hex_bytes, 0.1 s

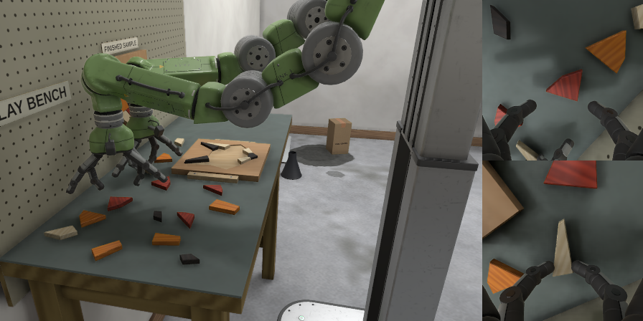R -264 426 950, 0 100 0, -68 0 -73, 126, tips 18 -102 129, 18 105 126, -18 18 147, -18 -18 147. L -284 394 764, 0 100 0, -97 0 -26, 126, tips 18 99 131, 18 -103 128, -18 -41 147, -18 41 147. Base. Camera 449, 0 39 92, 100 0 0

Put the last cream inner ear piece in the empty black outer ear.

80B7EA7878017FF754000800800800800800800800800800800800800800800800800800800000800800800800800800800800800800800800800800800
